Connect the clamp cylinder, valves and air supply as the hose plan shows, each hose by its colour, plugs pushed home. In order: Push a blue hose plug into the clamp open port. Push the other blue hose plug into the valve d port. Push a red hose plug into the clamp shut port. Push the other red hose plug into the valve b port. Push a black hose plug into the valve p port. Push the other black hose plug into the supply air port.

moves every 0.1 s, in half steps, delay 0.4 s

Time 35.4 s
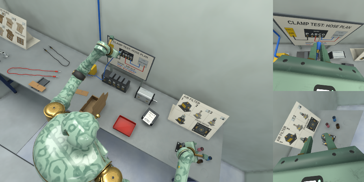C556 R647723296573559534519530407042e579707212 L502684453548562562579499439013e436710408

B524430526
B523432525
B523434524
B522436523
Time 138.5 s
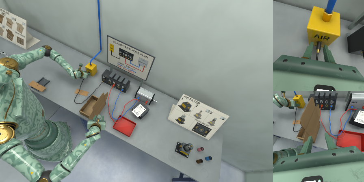C556 R475743348504562578600497497042e425717251 L426787483533566568590500457034e350726480

L490398486503500496517e494456511
L493394493505502497500
L496396501505502495517
L497406504505502495500
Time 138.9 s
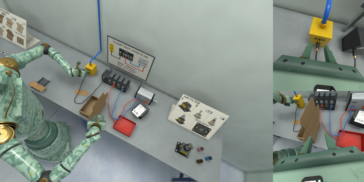C556 R475743348504562578600497497042e425717251 L424772478533565568590500456039e348721482

L497426506505500497507
L499448504502500498500
L500470502
L500488502
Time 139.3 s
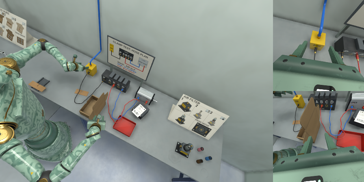C556 R475743348504562578600497497042e425717251 L422749478537561570589498455080e346712484

hold
hold
hold
hold
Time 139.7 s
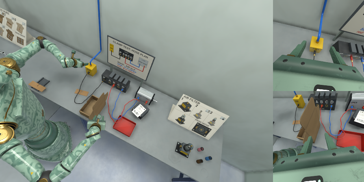C556 R475743348504562578600497497042e425717251 L422744478538561570589497455080e345709485

hold
L500500498
hold
hold
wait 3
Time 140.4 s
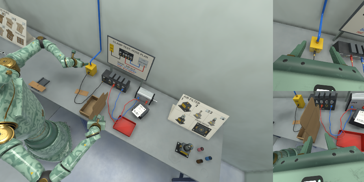C556 R475743348504562578600497497042e425717251 L423744478537561570589497455080e345709485

hold
hold
hold
hold
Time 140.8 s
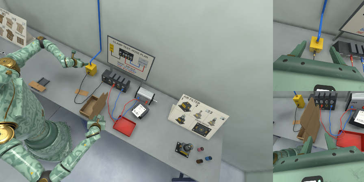C556 R475743348504562578600497497042e425717251 L423744478537561570589497455080e345709485

hold
hold
hold
hold
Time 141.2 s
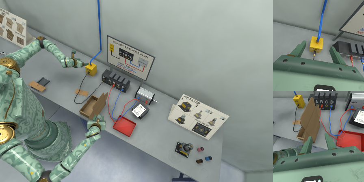C556 R475743348504562578600497497042e425717251 L423744478537561570589497455080e345709485

done
